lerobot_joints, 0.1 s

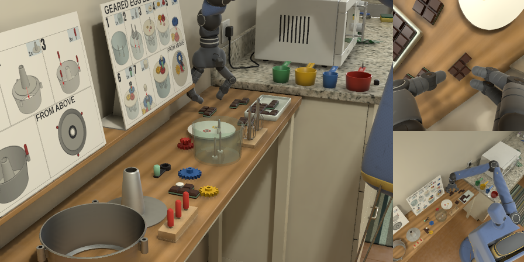R joints 117 5 -112 94 -70 25 113, 734 143 48, 0 -1 -100, 42 91 -1, 51, tips 0 -37 162, 15 36 164, -15 36 164. Torso joints 556. Base. Camera -508 1445 638, 66 -66 -36, -71 -71 0
{"j1.pos": 116.7, "j2.pos": 4.8, "j3.pos": -111.6, "j4.pos": 93.7, "j5.pos": -69.6, "j6.pos": 25.1, "j7.pos": 113.3, "grip.pos": 33, "thumb_x.pos": 0.0, "thumb_y.pos": -36.8, "thumb_z.pos": 161.9, "index_x.pos": 15.2, "index_y.pos": 36.3, "index_z.pos": 164.4, "middle_x.pos": -15.2, "middle_y.pos": 36.2, "middle_z.pos": 164.4, "t1.pos": 555.5, "forward.pos": 0.0, "left.pos": 0.0, "turn_left.pos": 0.0}

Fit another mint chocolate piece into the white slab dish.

{"j1.pos": 116.2, "j2.pos": 4.6, "j3.pos": -111.8, "j4.pos": 93.2, "j5.pos": -69.8, "j6.pos": 24.7, "j7.pos": 133.8, "grip.pos": 34, "thumb_x.pos": 0.0, "thumb_y.pos": -39.8, "thumb_z.pos": 164.9, "index_x.pos": 15.2, "index_y.pos": 34.3, "index_z.pos": 160.4, "middle_x.pos": -15.2, "middle_y.pos": 34.2, "middle_z.pos": 160.4, "t1.pos": 555.5, "forward.pos": 0.0, "left.pos": 0.0, "turn_left.pos": 0.0}
